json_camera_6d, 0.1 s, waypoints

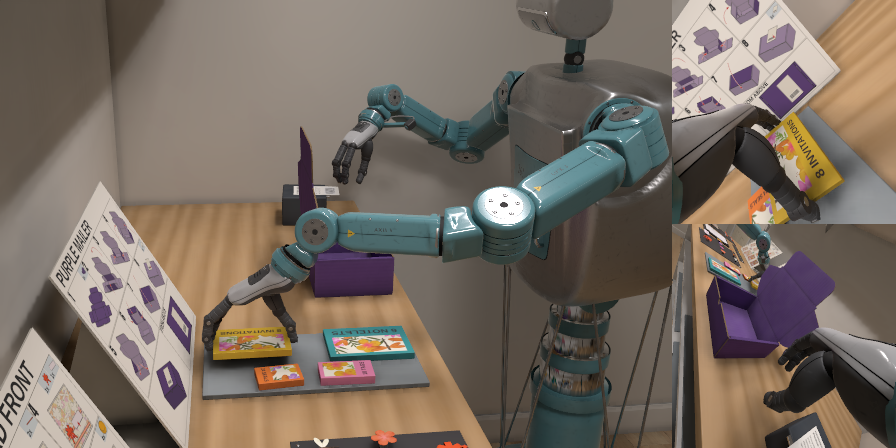R 37 -108 1826, -15 97 16, -62 3 -78, 46, tips 15 16 124, 21 77 126, 4 77 125. L -139 190 1264, -4 95 32, 99 -1 15, 96, tips 15 22 118, 21 -113 120, 4 -113 122. Base. Camera 627, 2 -95 -32
{"right": {"position": [0.037, -0.108, 1.826], "rotation": [0.770, 0.222, -0.598, -0.619, 0.033, -0.785], "gripper": 0.046, "thumb": [0.015, 0.016, 0.124], "index": [0.021, 0.077, 0.126], "middle": [0.004, 0.077, 0.125]}, "left": {"position": [-0.139, 0.190, 1.264], "rotation": [-0.144, -0.320, 0.936, 0.989, -0.010, 0.148], "gripper": 0.096, "thumb": [0.015, 0.022, 0.118], "index": [0.021, -0.113, 0.120], "middle": [0.004, -0.113, 0.122]}, "base": [0.000, 0.000, 0.000]}

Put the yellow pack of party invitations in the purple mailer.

{"right": {"position": [0.038, -0.108, 1.826], "rotation": [0.772, 0.221, -0.596, -0.616, 0.034, -0.787], "gripper": 0.046, "thumb": [0.015, 0.017, 0.124], "index": [0.021, 0.078, 0.125], "middle": [0.005, 0.077, 0.125]}, "left": {"position": [-0.107, 0.139, 1.274], "rotation": [0.063, -0.317, 0.946, 0.997, 0.052, -0.049], "gripper": 0.096, "thumb": [0.015, 0.009, 0.122], "index": [0.021, -0.103, 0.123], "middle": [0.004, -0.107, 0.123]}, "base": [0.000, 0.000, 0.000]}
